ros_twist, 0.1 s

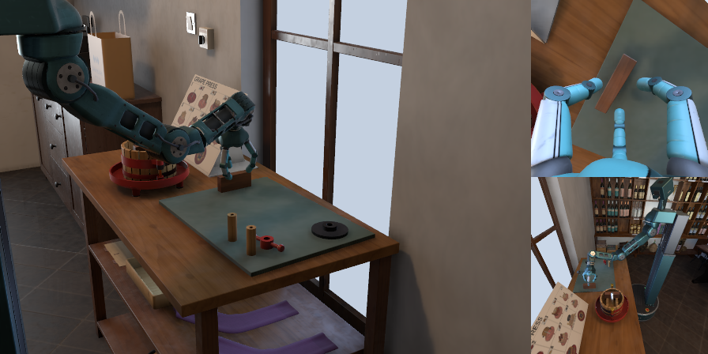R 565 349 81, 13 15 -98, 22 -97 -11, 59, tips 0 -38 153, 33 19 153, -33 19 153. Base. Camera 67 -1293 678, 32 88 -34, 94 -34 0

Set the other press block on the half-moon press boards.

twist: {linear: {x: 0.011, y: 0.012, z: -0.086}, angular: {x: 0.00, y: 0.00, z: 0.00}}
gripper: {position: 0.049}
thumb: {thumb_x: 0.000, thumb_y: 0.000, thumb_z: 0.000}
index: {index_x: 0.000, index_y: 0.000, index_z: 0.000}
middle: {middle_x: 0.000, middle_y: 0.000, middle_z: 0.000}
cmd_vel: {linear: {x: 0.000, y: 0.000}, angular: {z: 0.00}}
